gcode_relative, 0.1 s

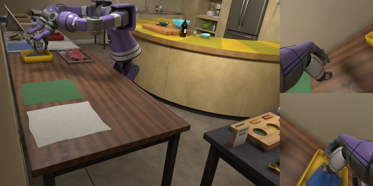R 570 -108 1013, 0 0 -100, 100 1 0, 26, tips 15 26 124, 23 67 125, 6 67 125, -10 40 66. L 569 103 1018, 0 0 -100, -100 0 0, 27, tips 15 -26 124, 24 -68 125, 6 -68 125, -10 -40 66. Base. Camera 819 1606 1409, -52 -75 -41, -84 54 8

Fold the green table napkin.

T1 G91 G1 X0.0 Y0.0 Z0.0 A0.0 B0.0 C0.0 S26.3
T2 G91 G1 X0.1 Y0.7 Z0.1 A0.0 B0.0 C0.0 S26.8
M100 (base) 0.0 3.1 0.0
